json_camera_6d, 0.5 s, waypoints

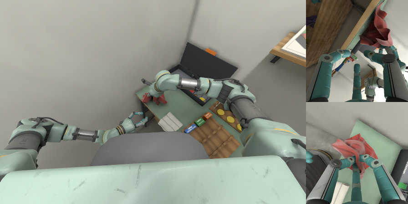R -5 -54 718, -26 19 95, 81 -50 31, 0, tips 0 -7 146, 9 5 148, -6 0 148. L -64 103 700, 73 -37 57, -51 -85 10, 39, tips 0 28 147, 24 -14 146, -24 -14 147. Base. Head -3 56. Camera 1493, 0 -55 -83
{"right": {"position": [-0.005, -0.054, 0.718], "rotation": [-0.534, -0.845, 0.021, 0.806, -0.502, 0.315], "gripper": 0.000, "thumb": [0.000, -0.007, 0.146], "index": [0.009, 0.005, 0.148], "middle": [-0.006, 0.000, 0.148]}, "left": {"position": [-0.064, 0.103, 0.700], "rotation": [-0.447, 0.367, 0.816, -0.511, -0.853, 0.103], "gripper": 0.039, "thumb": [0.000, 0.028, 0.147], "index": [0.024, -0.014, 0.146], "middle": [-0.024, -0.014, 0.147]}, "base": [0.000, 0.000, 0.000], "head": [-0.053, 0.979]}

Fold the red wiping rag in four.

{"right": {"position": [0.007, -0.055, 0.699], "rotation": [-0.410, -0.912, -0.001, 0.778, -0.351, 0.522], "gripper": 0.042, "thumb": [0.000, 0.019, 0.128], "index": [-0.028, -0.016, 0.115], "middle": [0.031, -0.018, 0.114]}, "left": {"position": [-0.075, 0.064, 0.691], "rotation": [-0.070, 0.385, 0.920, -0.484, -0.820, 0.306], "gripper": 0.039, "thumb": [0.000, 0.028, 0.147], "index": [0.024, -0.014, 0.146], "middle": [-0.024, -0.014, 0.147]}, "base": [0.000, 0.000, 0.000], "head": [-0.053, 0.979]}
